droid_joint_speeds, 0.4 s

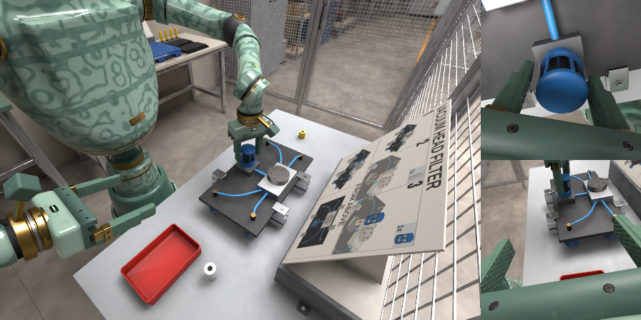R joints 1 46 7 109 -93 87 -97, 398 -255 247, 25 92 -32, 97 -23 8, 110. L joints 80 18 -94 79 107 -95 54, 495 72 127, 0 0 -100, -61 -80 0, 58. Torso joints 411. Camera 686 -395 568, -31 66 -68, 90 43 1

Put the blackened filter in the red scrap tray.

[0.00, 0.00, 0.00, 0.00, 0.00, 0.00, 0.00, 0.00, -0.13, -0.01, 0.19, -0.01, -0.08, -0.18, -1.99, 0.47, 0.000]
